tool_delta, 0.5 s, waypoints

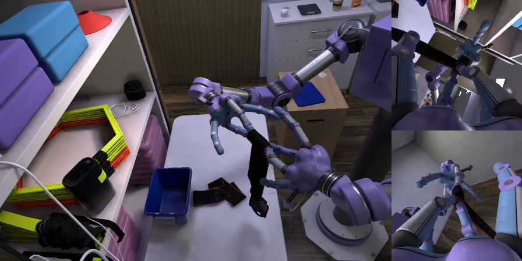R 81 590 573, 54 7 -84, -6 100 4, 0, tips 0 -11 182, 115 0 177, 3 6 182, -115 0 177. L 134 601 510, -53 21 82, -82 -37 -44, 0, tips 0 11 182, 116 0 177, 0 -8 183, -116 0 177. Camera 1140, -10 69 71, 99 15 0

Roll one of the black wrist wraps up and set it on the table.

R500500500t500514493i501500500m498484492r499500500 L499500500499500498500t500485492i500500500m500519491r500500500
